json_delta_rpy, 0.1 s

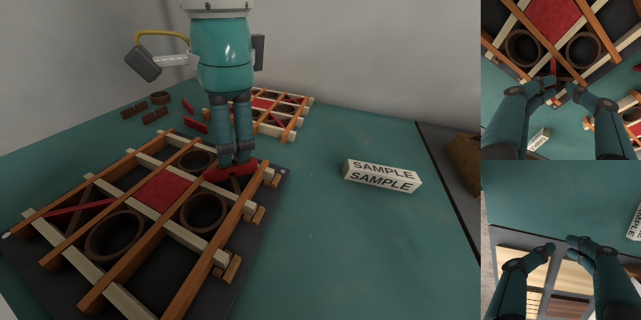R 313 -101 920, 0 1 -100, 86 51 0, 15, tips 0 -17 145, 12 15 147, -12 16 146. L 302 198 891, 1 -1 -100, 53 85 -1, 13, tips 0 15 145, 12 -15 146, -12 -15 146. Base. Head 42 42. Camera 170 56 1043, 55 50 -67, 67 -74 0

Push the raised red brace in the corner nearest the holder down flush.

{"left": {"position": {"x": 0.0, "y": 0.2, "z": -1.0}, "rotation": {"roll": 0.4, "pitch": 0.0, "yaw": 0.0}, "grip": 0.11}}
